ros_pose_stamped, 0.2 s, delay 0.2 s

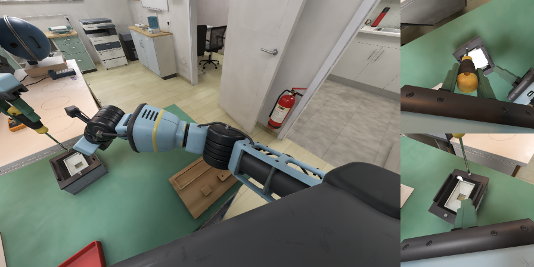R 559 271 127, 31 70 -64, 91 -41 -1, 0. L 620 375 241, -1 -1 -100, -26 -97 1, 33. Base. Head -18 47. Camera 167 -25 500, 65 -21 -73, -31 -95 0
right_pose: {position: {x: 0.5587, y: 0.2708, z: 0.1268}, orientation: {x: -0.763, y: -0.490, z: -0.353, w: 0.231}}
right_gripper: {position: 0.0000}
left_pose: {position: {x: 0.6199, y: 0.3754, z: 0.2413}, orientation: {x: 0.991, y: -0.131, z: -0.005, w: 0.003}}
left_gripper: {position: 0.0331}
base: {forward: 0.0000, left: 0.0000, turn_left: 0.000}
head: {pan: -0.312, tilt: 0.816}

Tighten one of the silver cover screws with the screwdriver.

right_pose: {position: {x: 0.5585, y: 0.2708, z: 0.1269}, orientation: {x: -0.763, y: -0.490, z: -0.353, w: 0.230}}
right_gripper: {position: 0.0004}
left_pose: {position: {x: 0.6214, y: 0.3727, z: 0.2415}, orientation: {x: 0.943, y: 0.334, z: -0.005, w: -0.001}}
left_gripper: {position: 0.0002}
head: {pan: -0.309, tilt: 0.817}
